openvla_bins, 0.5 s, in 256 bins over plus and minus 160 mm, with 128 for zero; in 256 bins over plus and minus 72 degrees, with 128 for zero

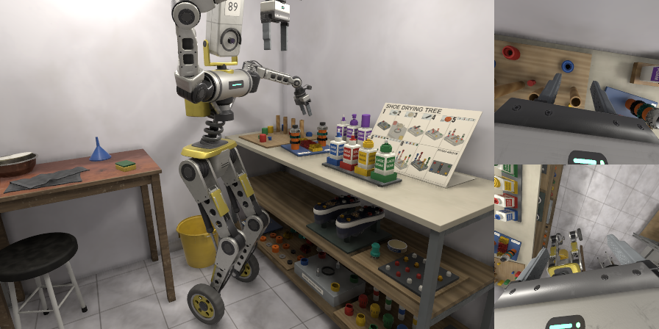R 91 -369 978, 4 95 30, -50 28 -82, 110. L 372 -318 1946, 39 83 41, 38 26 -89, 56. Base. Camera 1231, -4 -95 -30

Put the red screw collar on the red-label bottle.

128 128 128 128 128 128 255 117 128 181 129 94 113 129 128 128 128
